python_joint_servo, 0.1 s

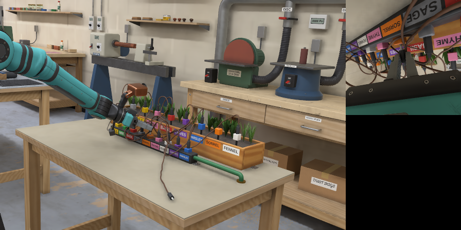R joints -4 11 109 -91 39 111, 877 -79 85, 72 -58 -39, 63 78 0, 13. Camera -398 -1068 505, 81 55 -22, 57 -82 6
arm.servo_j([-0.076, 0.194, 1.909, -1.585, 0.682, 1.934])
arm.gripper.move(0.013)

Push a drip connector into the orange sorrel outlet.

arm.servo_j([-0.074, 0.203, 1.915, -1.599, 0.685, 1.955])
arm.gripper.move(0.000)
